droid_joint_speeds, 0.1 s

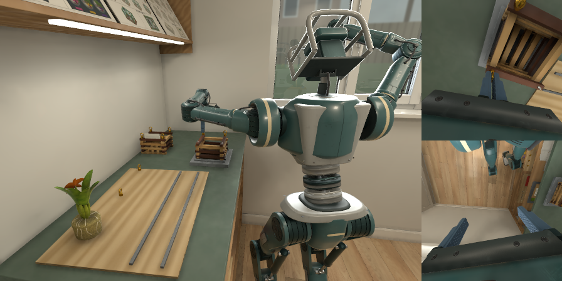R joints 161 39 -113 98 -34 109 -123, 302 -182 457, 0 0 -100, 0 100 0, 110. L joints 93 53 -87 71 -91 95 -83, 542 394 149, 0 1 -100, -98 19 0, 5. Torso joints 383. Base. Camera -757 493 550, 94 -10 -34, -12 -99 -2

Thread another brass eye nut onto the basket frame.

[0.00, 0.00, 0.00, 0.00, 0.00, 0.00, 0.00, 0.00, -0.03, -0.02, 0.04, -0.05, 0.00, 0.04, -2.11, 1.00, 0.000, 0.000, 0.000, 0.00]
